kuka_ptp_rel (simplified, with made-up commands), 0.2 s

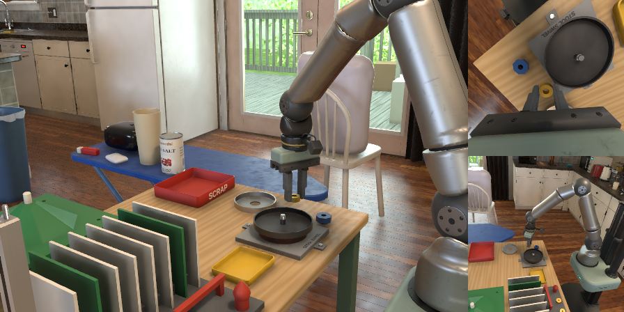R joints 18 19 -4 118 2 43 4, 442 -157 70, 0 0 -100, 47 88 0, 27. Torso joints 365. Base. Camera -58 817 533, 54 -78 -32, -83 -56 -2

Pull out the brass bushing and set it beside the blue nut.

PTP_REL {A1 0.41, A2 3.86, A3 -1.95, A4 -0.99, A5 1.28, A6 -2.99, A7 5.60}
GRIP(0.3)
